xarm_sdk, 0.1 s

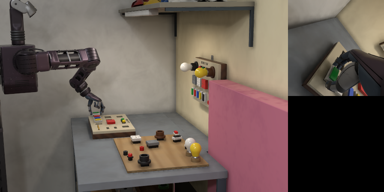R 448 104 62, -2 -13 -99, 98 -19 0, 38, tips 13 14 104, 19 64 105, 5 64 105, -8 36 47, -18 35 43. Base. Camera -164 -2043 564, 38 91 -18, 92 -39 -2
arm.set_servo_cartesian([448.4, 103.8, 62.5, 179.9, 7.3, 79.0])
arm.set_gripper_position(397)
arm.move_thumb(13.1, 13.8, 104.4)
arm.move_index(19.5, 64.1, 105.1)
arm.move_middle(4.8, 64.0, 105.1)
arm.move_ring(-8.2, 35.5, 47.4)
arm.move_little(-18.3, 34.8, 43.0)
base.move(0.0, 0.0, 0.0)

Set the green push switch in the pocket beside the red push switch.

arm.set_servo_cartesian([448.1, 103.7, 61.0, 180.1, 3.6, 79.0])
arm.set_gripper_position(243)
arm.move_thumb(13.1, 24.9, 103.2)
arm.move_index(18.9, 58.5, 104.3)
arm.move_middle(4.7, 59.1, 103.4)
arm.move_ring(-8.3, 34.8, 47.9)
arm.move_little(-18.1, 34.9, 43.0)
base.move(0.0, -0.2, 0.0)
